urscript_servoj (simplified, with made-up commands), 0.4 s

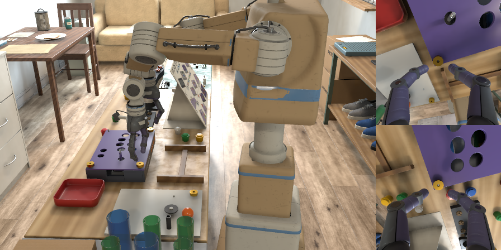R joints 77 4 -84 46 -84 -13 140, 466 -145 107, 0 0 -100, 99 -16 0, 36, tips 0 -27 146, 0 26 147. L joints 96 2 -126 77 -56 12 -111, 423 123 107, 0 0 -100, -14 -99 0, 37, tips 0 27 146, 0 -27 147. Torso joints 590. Base. Camera 20 1211 749, 19 -88 -43, -98 -20 -2
right: servoj([1.3460, 0.0616, -1.4702, 0.8037, -1.4634, -0.2290, 2.4482])
right: rq_move(181)
right: set_thumb([0.000, -0.027, 0.146])
right: set_index([0.000, 0.026, 0.147])
left: servoj([1.6713, 0.0355, -2.1953, 1.3421, -0.9808, 0.2157, -1.9340])
left: rq_move(179)
left: set_thumb([0.000, 0.027, 0.146])
left: set_index([0.000, -0.027, 0.147])
set_torso([0.590])
set_base([0.000, 0.000, 0.0000])

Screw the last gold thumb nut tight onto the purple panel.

right: servoj([1.3485, 0.1016, -1.4926, 0.9108, -1.4670, -0.2161, 2.4931])
right: rq_move(182)
left: servoj([1.6652, 0.0569, -2.1797, 1.3904, -0.9892, 0.1811, -1.8728])
left: rq_move(180)
left: set_thumb([0.000, 0.028, 0.146])
set_torso([0.591])
set_base([0.000, 0.000, -0.0003])
